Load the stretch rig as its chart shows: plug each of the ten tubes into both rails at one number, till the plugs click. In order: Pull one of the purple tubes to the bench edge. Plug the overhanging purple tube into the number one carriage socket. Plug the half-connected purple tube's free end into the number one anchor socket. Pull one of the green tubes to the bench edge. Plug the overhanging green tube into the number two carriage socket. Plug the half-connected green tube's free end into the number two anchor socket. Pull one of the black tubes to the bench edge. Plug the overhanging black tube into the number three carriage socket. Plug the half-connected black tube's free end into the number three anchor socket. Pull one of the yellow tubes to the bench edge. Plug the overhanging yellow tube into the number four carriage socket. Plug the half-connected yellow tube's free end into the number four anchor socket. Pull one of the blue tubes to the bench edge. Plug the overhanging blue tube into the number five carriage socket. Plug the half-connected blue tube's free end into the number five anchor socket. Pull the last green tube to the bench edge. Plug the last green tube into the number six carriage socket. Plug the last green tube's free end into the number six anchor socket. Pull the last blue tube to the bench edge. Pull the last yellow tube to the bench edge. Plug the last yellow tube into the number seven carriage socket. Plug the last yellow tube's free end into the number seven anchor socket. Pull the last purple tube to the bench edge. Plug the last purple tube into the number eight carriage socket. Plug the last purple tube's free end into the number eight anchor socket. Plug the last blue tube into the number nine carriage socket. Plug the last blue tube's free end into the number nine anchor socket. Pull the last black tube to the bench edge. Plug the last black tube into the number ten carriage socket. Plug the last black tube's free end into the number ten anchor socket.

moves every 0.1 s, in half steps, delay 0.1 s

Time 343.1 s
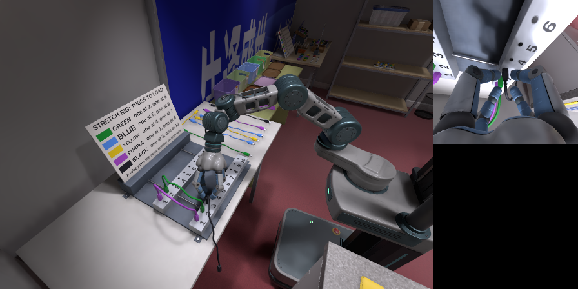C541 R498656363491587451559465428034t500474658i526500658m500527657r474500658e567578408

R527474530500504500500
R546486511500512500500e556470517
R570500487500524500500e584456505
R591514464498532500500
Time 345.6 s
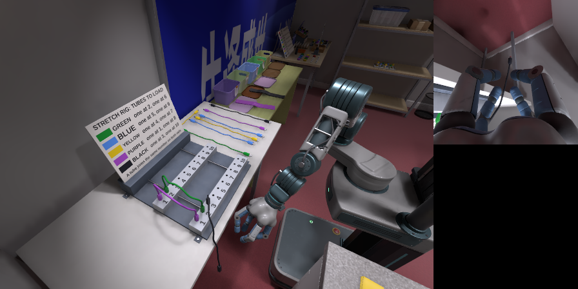C541 R530682334449582475478459411034t500473658i527500658m500527657r474500658e596569380

R459558449502542498500
R459558449502544502500
R459558447500544504500
R461558447500542504500
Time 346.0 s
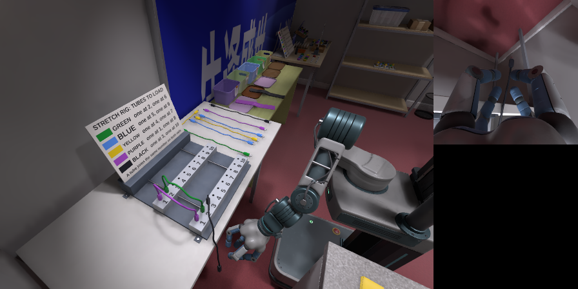C541 R521694324445583492452461422034t500473658i527500658m500527657r474500658e590583362

R463552453500538506500
R471540464500530506500
R484526478500520504500
R492512490
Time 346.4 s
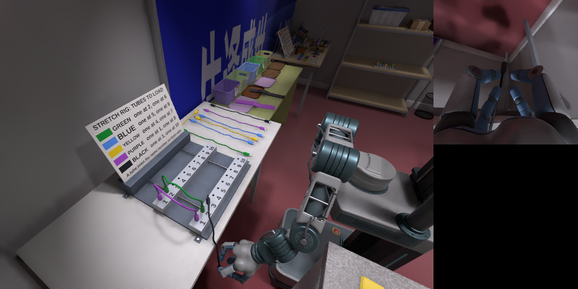C541 R514704315442581507435459436034t500473658i527500658m500527657r474500658e584598346

R498504496500502502500
hold
hold
hold
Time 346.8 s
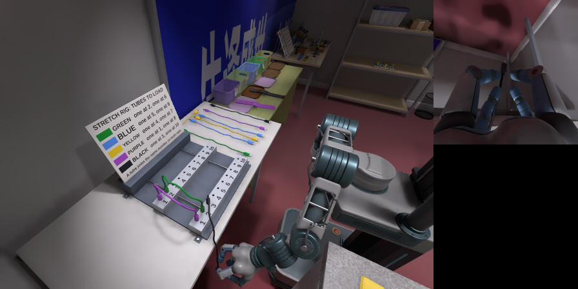C541 R513705315442581508434459437034t500473658i527500658m500527657r474500658e584601344

R500506506500500510500
R500516510502500518500
R494524510502500516500
R486528508500500510500
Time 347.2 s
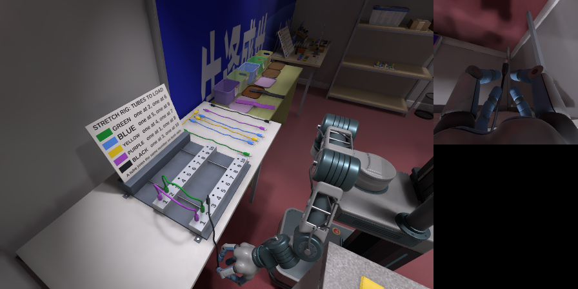C541 R513707316435575509438454437034t500473658i527500658m500527657r474500658e585605342

R478528506500500504500
R478526504
R484516502
hold
